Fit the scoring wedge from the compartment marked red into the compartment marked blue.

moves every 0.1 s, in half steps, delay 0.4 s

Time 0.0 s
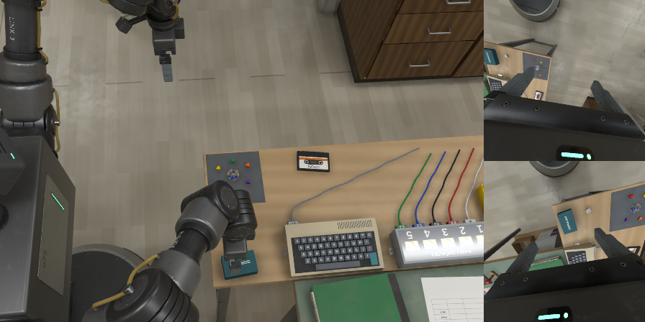C564 R507771327500600500491500600110e475676275 L467732431500600500491500600110e403660443

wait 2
L501496498501504498500
L502492495502508496500
L503488488502516495500
L503482484504522491500
L504476480506530487500e480498500
L506470476506536485500e478498501
L508466473508542482500e473498501
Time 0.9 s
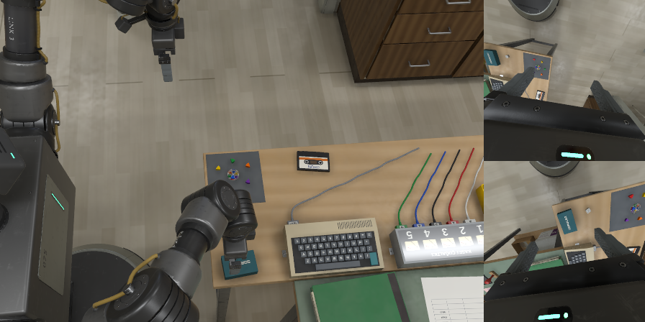C564 R507771328500600500491500600110e475676275 L467731431502600501496499600110e402659442

L507462468509548480500e468496499
L506456461512554477500e463498499
L504450456516560474500e460500497
L503446453519564471500e456502500
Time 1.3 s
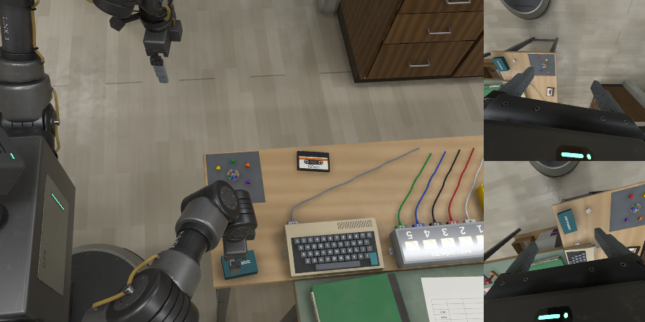C564 R507771327500600500491500600110e475676275 L468726427510599503514496599110e399659442

L504444451523570468500e454506506
L504442447524574465500e453514517
L508446447522578460500
L517456453512576459500
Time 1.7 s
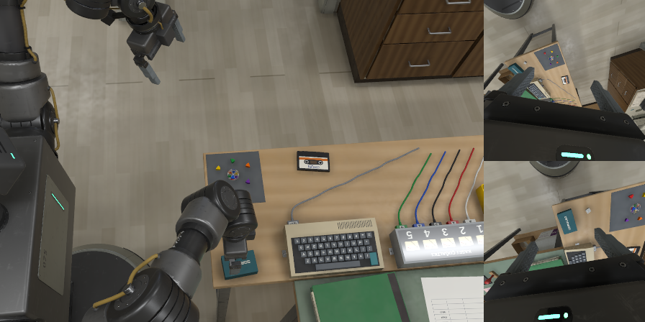C564 R507771327500600500491500600110e475677275 L469718420527596505547482586110e392658442

L529476469494562464500
L538498488477544472500e502576584
L547518503465528480500e515586585
L551530514458518486500e521594581
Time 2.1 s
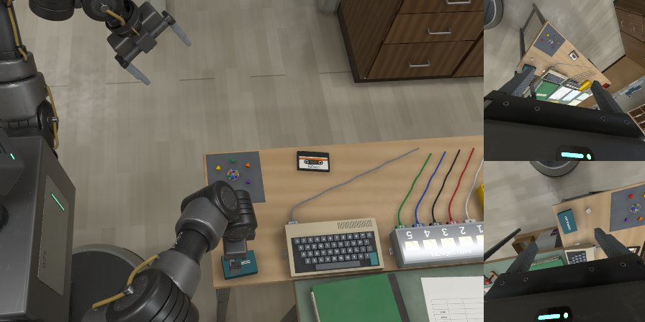C564 R507771327500600500491500600110e475677275 L470707410551586499574456551110e384661444

L553536519452510490500e527606582
L553542523447506492500e525616577
L554548526444504493500e524624570
L554554531442500492500e520636564
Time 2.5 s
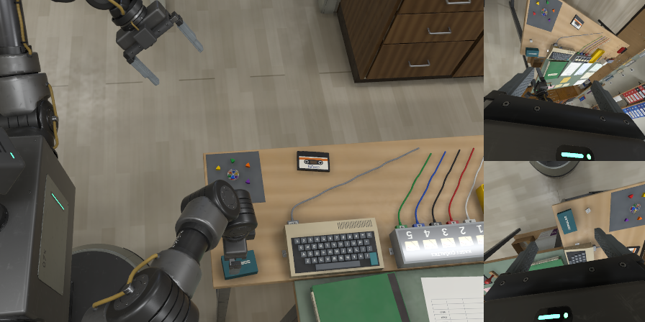C564 R507771328500600500491500600110e475676275 L479708408562572468578450537110e384678463

L553558534443496490500e515642555
L550564535440494491500e508650545
L546574540440490493500e503656532
L541590540440488497500
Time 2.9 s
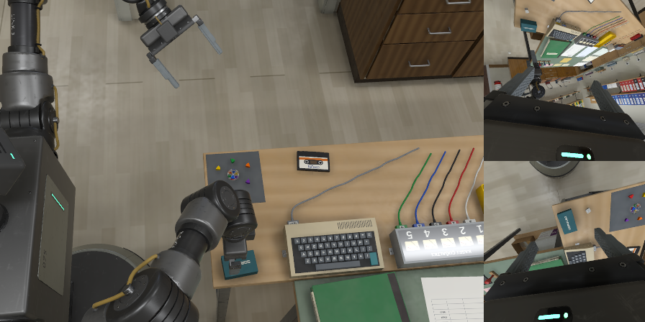C564 R507771328500600500491500600110e475677275 L490717413563553443577462551110e389701476

L535604531446488504500e505660509
L524612506453496512500e512644497
L512600477466506518500e524610491
L503582453480516522500e535576489
